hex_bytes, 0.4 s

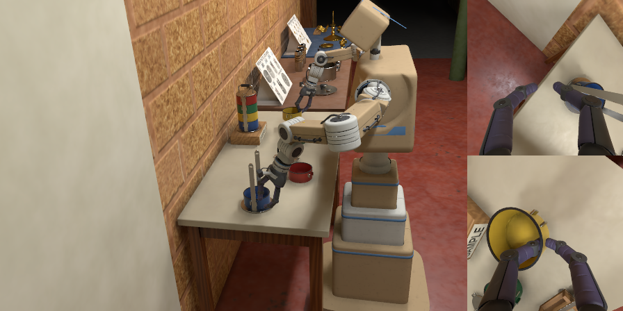R 286 908 2341, -35 93 8, 87 29 39, 0, tips 0 -7 145, 0 6 146. L 31 861 1376, -42 90 7, -44 -27 85, 25, tips 0 21 145, 0 -20 146. Base. Camera 1722, -4 44 90, 100 9 0

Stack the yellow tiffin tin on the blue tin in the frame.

6C54706227F480F81AFFF800800800800800800800800800800800800CC7800800800800800800800800800
